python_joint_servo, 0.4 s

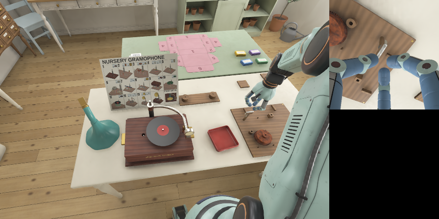R joints 34 40 90 4 46 -37, 452 -314 137, 0 0 -100, 100 0 0, 13, tips 0 -18 144, 11 6 143, -11 6 143. Torso joints 304. Base. Head -8 54. Camera 43 199 759, 58 -8 -81, -14 -99 0
arm.servo_j([0.596, 0.698, 1.565, 0.078, 0.802, -0.653])
arm.gripper.move(0.013)
arm.move_thumb(0.000, -0.018, 0.144)
arm.move_index(0.011, 0.006, 0.143)
arm.move_middle(-0.011, 0.006, 0.143)
torso.move(0.304)
base.move(0.000, 0.000, 0.000)
head.move(-0.142, 0.943)

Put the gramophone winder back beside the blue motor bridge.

arm.servo_j([0.605, 0.723, 1.543, 0.079, 0.799, -0.655])
arm.gripper.move(0.027)
arm.move_thumb(0.000, -0.022, 0.147)
arm.move_index(0.019, 0.011, 0.147)
arm.move_middle(-0.019, 0.011, 0.147)
head.move(-0.144, 0.943)
